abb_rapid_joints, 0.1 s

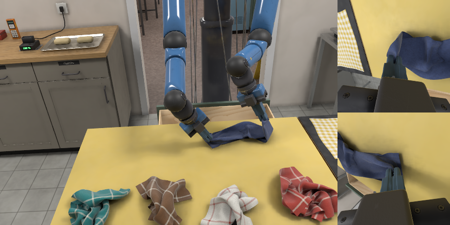R joints 2 32 49 30 -92 -28, 572 -119 836, -16 50 -85, 36 -77 -53, 3. L joints -28 19 80 -29 -101 0, 537 94 891, 18 45 -88, -34 -81 -48, 4. Torso joints 741. Base. Camera 1492 -210 1547, -84 -4 -54, -1 100 -7
T_ROB_R: MoveAbsJ [1.8,31.7,48.6,29.9,-91.9,-27.6], vmax, fine, tool0;
T_ROB_R: g_MoveTo 2.8;
T_ROB_L: MoveAbsJ [-28.0,19.0,80.0,-29.3,-100.8,0.3], vmax, fine, tool0;
T_ROB_L: g_MoveTo 3.7;
Set_torso [740.8];
Set_base [0.0,0.0,0.0];

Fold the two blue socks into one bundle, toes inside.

T_ROB_R: MoveAbsJ [1.8,31.8,48.4,30.0,-91.9,-27.7], vmax, fine, tool0;
T_ROB_R: g_MoveTo 0.0;
T_ROB_L: MoveAbsJ [-33.4,21.4,71.7,-35.9,-100.3,7.9], vmax, fine, tool0;
T_ROB_L: g_MoveTo 0.0;
